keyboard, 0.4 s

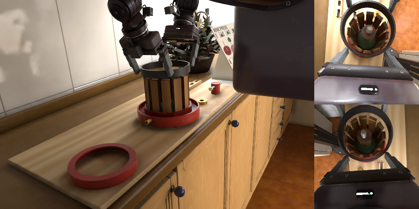R 52 171 871, -25 90 -37, -83 0 56, 110. L -26 170 754, 25 90 36, 84 -1 -55, 110. Base. Camera 360, -3 35 94, 100 7 0

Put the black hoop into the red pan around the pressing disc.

R> d1 L> d2
